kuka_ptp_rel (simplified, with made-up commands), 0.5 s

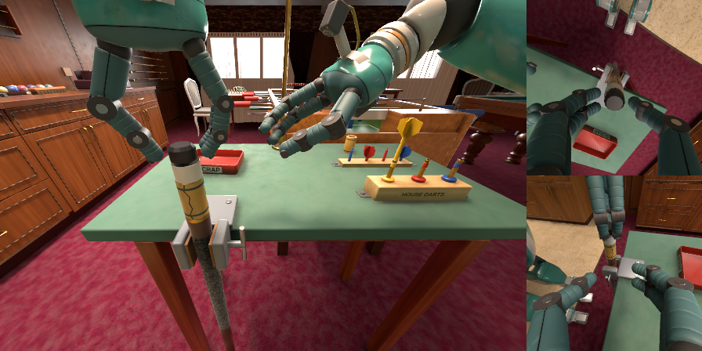R joints 48 49 -23 110 103 -75 42, 418 -68 158, -10 81 -57, 99 13 0, 49, tips 0 -34 145, 12 32 147, -12 32 147. L joints 95 45 -65 114 -89 95 -167, 394 52 163, 1 -1 -100, -25 97 -1, 38, tips 0 28 146, 12 -27 147, -12 -27 147. Torso joints 459. Base. Head -8 30. Camera 196 -13 230, 86 -12 -49, -14 -99 0

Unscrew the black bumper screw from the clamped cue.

R: GRIP(50.1)
L: PTP_REL {A1 -0.08, A2 0.06, A3 0.09, A4 0.12, A5 -0.03, A6 -0.14, A7 -0.74}
L: GRIP(13.4)
L: SET_thumb({thumb_x 0.0, thumb_y -13.8, thumb_z 0.0})
L: SET_index({index_x 0.0, index_y 13.4, index_z 0.0})
L: SET_middle({middle_x 0.0, middle_y 12.8, middle_z 0.3})
